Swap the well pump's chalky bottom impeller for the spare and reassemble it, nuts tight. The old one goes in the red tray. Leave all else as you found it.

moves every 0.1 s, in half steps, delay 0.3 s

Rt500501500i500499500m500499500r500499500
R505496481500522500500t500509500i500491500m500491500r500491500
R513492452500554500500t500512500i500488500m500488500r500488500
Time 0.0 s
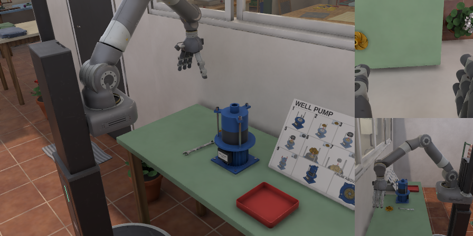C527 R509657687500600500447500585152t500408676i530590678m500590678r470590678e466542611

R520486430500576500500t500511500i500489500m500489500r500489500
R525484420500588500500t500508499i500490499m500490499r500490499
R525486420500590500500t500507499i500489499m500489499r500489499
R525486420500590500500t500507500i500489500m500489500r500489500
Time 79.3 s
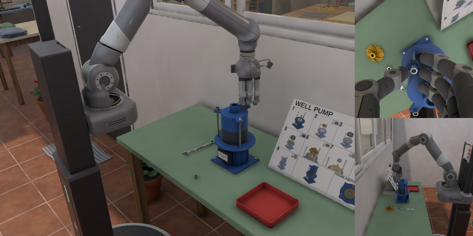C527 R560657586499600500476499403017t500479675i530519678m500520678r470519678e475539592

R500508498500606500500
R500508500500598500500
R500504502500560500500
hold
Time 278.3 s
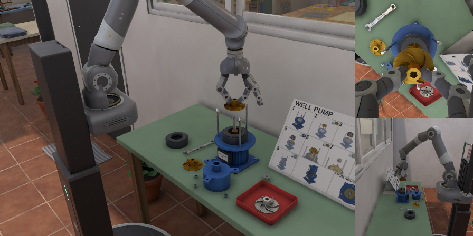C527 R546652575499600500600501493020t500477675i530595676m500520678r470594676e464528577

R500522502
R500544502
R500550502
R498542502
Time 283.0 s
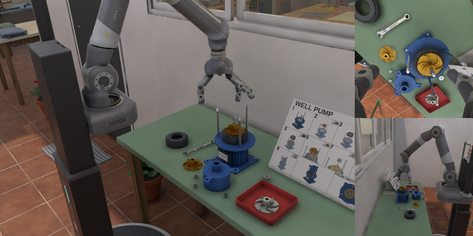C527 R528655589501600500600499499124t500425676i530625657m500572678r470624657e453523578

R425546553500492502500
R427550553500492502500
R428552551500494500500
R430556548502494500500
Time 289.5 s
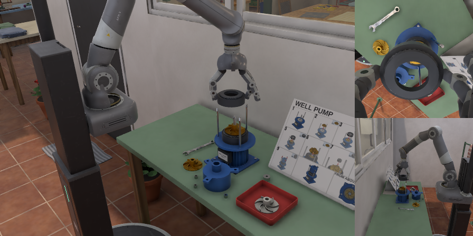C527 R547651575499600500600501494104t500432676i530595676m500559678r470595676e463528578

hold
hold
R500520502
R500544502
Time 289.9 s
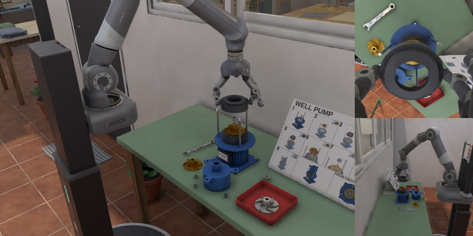C527 R547652575500600500600500493104t500432676i530595676m500559678r470595676e465529579

R502562500
R502568500
R498572498e537526517
R498570500e536528515
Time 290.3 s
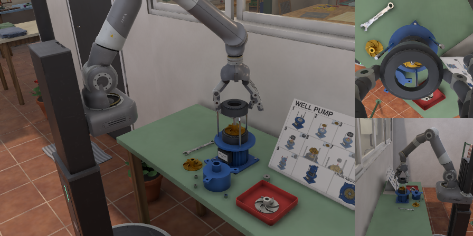C527 R547661576500600500600500493104t500432676i530595676m500559678r470595676e469531580

R500560502
R500548498
R498532500
R498520500
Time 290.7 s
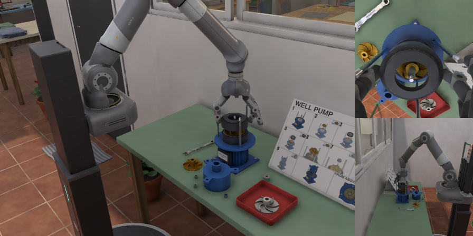C527 R547676576500600500600500493104t500432676i530595676m500559678r470595676e477538583

R500508500
hold
hold
R500502500t500511501m500485499
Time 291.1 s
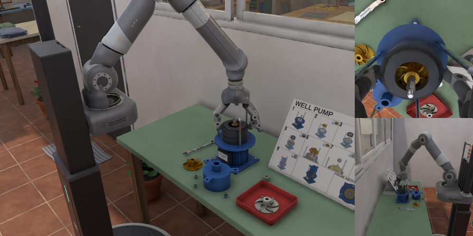C527 R547681576500600500600500493104t500432676i530595676m500559678r470595676e480540583

Rt500504500m500495500
Rt500499500m500501500
Rt500498500m500502500
Rt500497501m500503501
Rt500496501m500504501
Rt500492501i500514493m500511500r500514492
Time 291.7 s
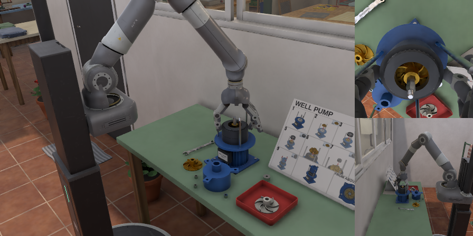C527 R547682576500600500600500494109t500429676i530595676m500561678r470595676e480540583

Rt500494500i500517491r500517491
Rt500497499i500521488r500517490
Rt500502500i500518488r500515490
R500494500t500503500i500513490r500513490
R500474500t500502500i500508493r500511492
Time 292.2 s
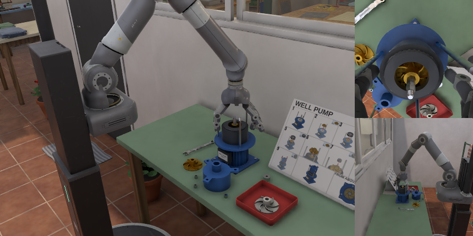C527 R547682576500600500600500493125t500423676i530610668m500571678r470610668e480540583

R500456500
R498466500r500503497
Rr500501499
R500500500
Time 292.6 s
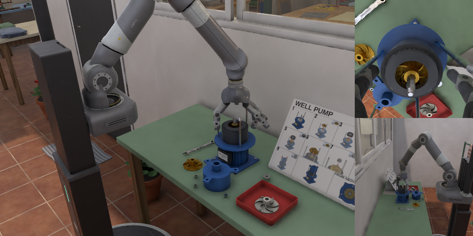C527 R547676576500600500600500493123t500425676i530623658m500572678r470623658e477538582

hold
R500494500t500504500m500496500
R500468500t500512500m500488500
R500436500
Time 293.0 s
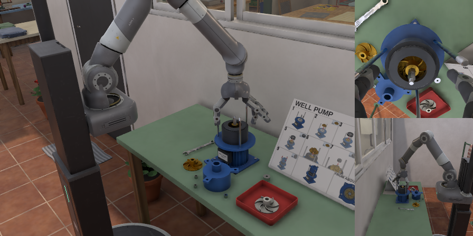C527 R547675575500600500600500493123t500426676i530624657m500572678r470625657e476537582

R498412500t500509500m500488500
R494406499500508500500t500506500m500488500
R469422496500534502500t500504500m500488500
R441448494500560502500t500506500m500488500
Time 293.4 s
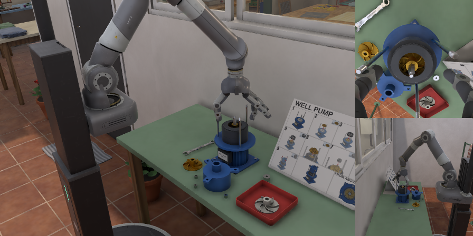C527 R547665576500600500600500493103t500435676i530624657m500562678r470625657e469532581

R418486492498570502500t500508500m500488500
R408520491498572502500t500509500m500488500
R408542491500572502500t500509500m500488500
R410552491500572500500t500509500m500488500
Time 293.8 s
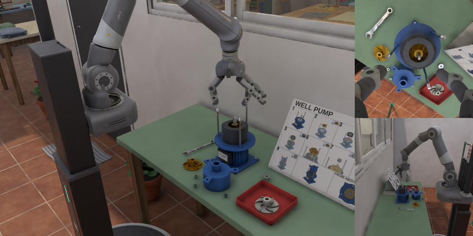C527 R535651574501600500590499457082t500441676i530624657m500547678r470625657e455524579

R418560490500570500500t500511500m500489500
R426568492500570502500t500512500m500495500
R439580495500570502500t500512500m500496500
R447586495500572500500t500512500
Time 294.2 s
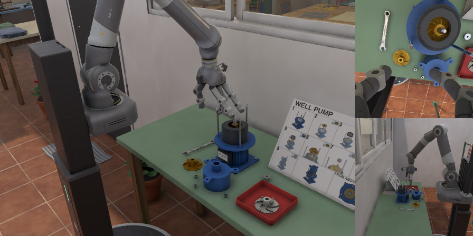C527 R518660572501600500559500419061t500450676i530624657m500534678r470625657e448521578

R457592496500572500500t500504500
R469596496500570500500t500503499i500499501m500493498r500498502
R479598497500570500500t500504500i500501500m500499500r500501500
R485596496500568498500t500506500
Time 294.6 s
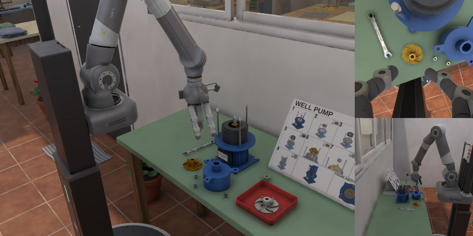C527 R504681571500600500501500400043t500463676i530624657m500529678r470625657e457526585

R492582497500554498500t500505500m500503501
R496562501502540498500t500502499m500498499r500499500
R498532502502522498500t500502500m500501500
R500508500r500502498
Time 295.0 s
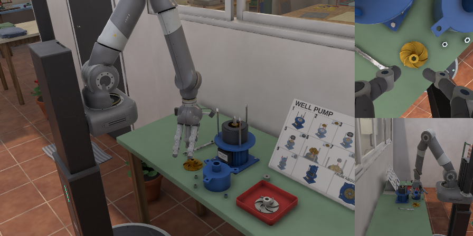C527 R500700570499600499457499410037t500467676i530625657m500527678r470625657e477538586

Rr500503497
Rr500503497
R500500500r500505496
hold
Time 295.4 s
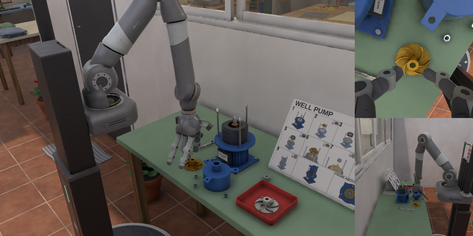C527 R500706571500600500445500417035t500469676i530624658m500528678r470621661e481541582

R500512500r500505496
R502536500r500503497
R502546500
R502542500
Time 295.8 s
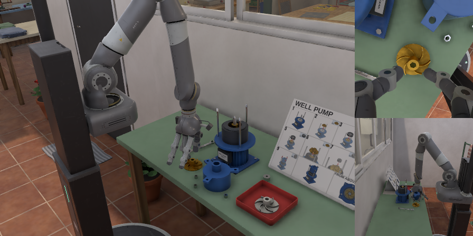C527 R500706571500600500445500416035t500469676i530624658m500528678r470623659e482541581

R500526502
R500510502
hold
hold
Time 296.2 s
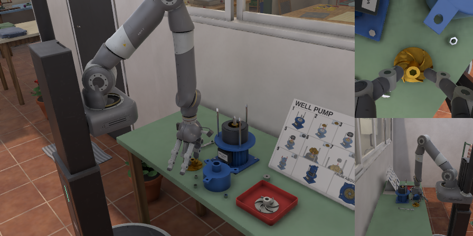C527 R500716571500600500445500416035t500469676i530624658m500528678r470625657e492548567

Rt500508500m500492500
Rt500501500m500499500
Rt500505499i500499500m500493498r500497503
Rt500510497i500496504m500486495r500493506
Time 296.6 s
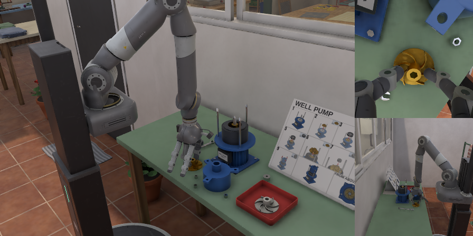C527 R500716571500600500445500416034t500470676i530624658m500527678r470625657e492549566

Rt500513496i500492506m500482494r500493506
Ri500492506r500492506
Ri500492506r500492506
Ri500492505r500492506
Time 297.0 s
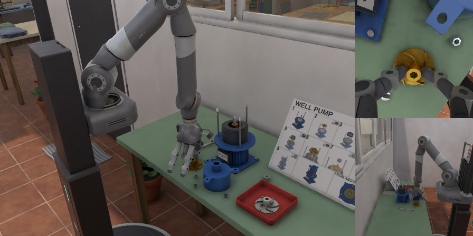C527 R500716571500600500445500416021t500476675i530620662m500520676r470621660e492549566

Rt500510497i500492505m500486496r500492505
Ri500492505r500492505
Ri500492505m500486495r500492505
Ri500492504r500492505
